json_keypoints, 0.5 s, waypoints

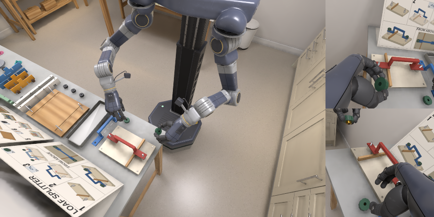R 468 -110 96, -6 19 -98, 80 60 6, 39, tips 15 20 124, 24 73 125, 6 73 125, -10 41 65, -22 39 59. L 478 112 142, 3 -74 -67, -97 -19 17, 22, tips 15 -29 124, 23 -65 125, 5 -66 125, -10 -43 56, -22 -42 51. Base. Camera 763 292 847, -48 -27 -84, -50 87 1
{"right": {"points": [475.7, -132.6, 213.7, 445.1, -127.8, 94.1, 491.8, -92.7, 97.9], "thumb": [15.1, 19.7, 124.1], "index": [24.0, 73.1, 125.5], "middle": [5.9, 73.3, 124.9], "ring": [-10.3, 41.2, 65.0], "little": [-21.6, 38.7, 59.1]}, "left": {"points": [475.3, 201.3, 222.6, 458.1, 108.5, 145.5, 498.7, 116.4, 138.4], "thumb": [14.9, -28.8, 123.7], "index": [23.5, -65.2, 124.7], "middle": [5.4, -66.4, 124.7], "ring": [-10.5, -42.6, 55.9], "little": [-22.2, -41.6, 50.6]}, "base": [0.0, 0.0, 0.000]}

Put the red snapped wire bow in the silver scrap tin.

{"right": {"points": [519.5, -133.1, 242.8, 487.3, -91.4, 132.3, 532.6, -74.8, 136.0], "thumb": [15.2, 26.8, 123.9], "index": [23.7, 67.6, 125.2], "middle": [6.2, 70.1, 124.9], "ring": [-9.2, 40.4, 65.9], "little": [-20.6, 38.8, 59.4]}, "left": {"points": [475.2, 201.3, 222.5, 465.2, 109.9, 144.2, 491.6, 115.0, 139.6], "thumb": [16.5, -54.5, 113.9], "index": [22.1, -53.9, 121.4], "middle": [5.3, -53.5, 119.6], "ring": [-10.7, -42.8, 55.8], "little": [-21.9, -41.6, 50.4]}, "base": [0.2, 0.2, 0.000]}
